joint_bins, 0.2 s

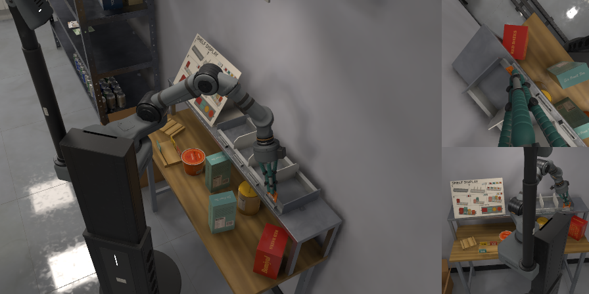R joints 33 59 44 84 -39 44 53, 83 -596 330, -30 -27 -92, -68 73 0, 7. Torso joints 940. Base. Camera -974 -605 1512, 72 15 -68, 24 -97 4

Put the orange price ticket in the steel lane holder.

129 128 128 127 128 128 128 0 128 128 128 128
